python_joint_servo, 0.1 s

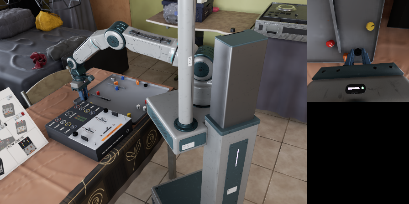R joints -47 72 -11 56 13 53 -6, 560 451 25, 0 0 -100, -67 74 0, 22. Torso joints 547. Base. Camera -800 528 842, 78 -28 -56, -37 -93 -6
arm.servo_j([-0.819, 1.260, -0.189, 0.970, 0.224, 0.931, -0.111])
arm.gripper.move(0.022)
torso.move(0.547)
base.move(0.000, 0.000, 0.000)

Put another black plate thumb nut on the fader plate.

arm.servo_j([-0.819, 1.259, -0.189, 0.969, 0.223, 0.933, -0.110])
arm.gripper.move(0.000)
